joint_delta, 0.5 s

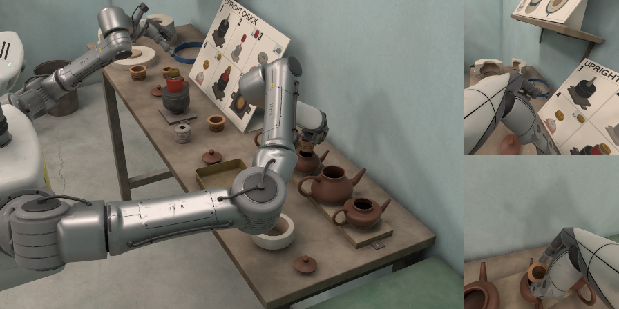R joints 82 30 -49 76 -139 95 -83, 768 -15 962, 24 28 -93, 76 -65 0, 26, tips 13 18 134, 16 73 135, 7 48 67, -11 46 61. L joints 18 65 8 122 31 -93 112, 613 558 1032, 72 -18 -67, -24 -97 0, 104, tips 9 10 133, 25 -112 135, 7 -113 135, -11 -113 131. Torso joints 579. Base. Camera 81 -1075 1766, 34 76 -56, 91 -42 -3

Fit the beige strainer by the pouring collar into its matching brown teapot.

R495494495490499494499485t499513498i502488497m500500500r500500500 Lt500500500m500500500 B500500500
